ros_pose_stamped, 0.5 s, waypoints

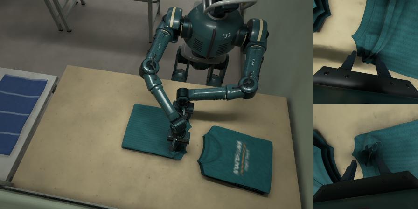R 602 -66 838, 12 13 -98, -1 -99 -14, 55. L 427 -66 838, 5 14 -99, -1 -99 -14, 55. Base. Camera 965 -121 1934, -47 -9 -88, -20 98 1
right_pose: {position: {x: 0.6024, y: -0.0660, z: 0.8380}, orientation: {x: -0.996, y: 0.008, z: -0.058, w: 0.068}}
right_gripper: {position: 0.0548}
left_pose: {position: {x: 0.4269, y: -0.0663, z: 0.8383}, orientation: {x: -0.997, y: 0.008, z: -0.025, w: 0.071}}
left_gripper: {position: 0.0546}
base: {forward: 0.0000, left: 0.0000, turn_left: 0.000}

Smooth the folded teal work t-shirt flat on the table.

right_pose: {position: {x: 0.6075, y: -0.0671, z: 0.8672}, orientation: {x: -0.996, y: 0.008, z: -0.058, w: 0.069}}
left_pose: {position: {x: 0.4270, y: -0.0685, z: 0.8671}, orientation: {x: -0.997, y: 0.008, z: -0.024, w: 0.072}}
base: {forward: 0.0000, left: -0.0001, turn_left: 0.000}
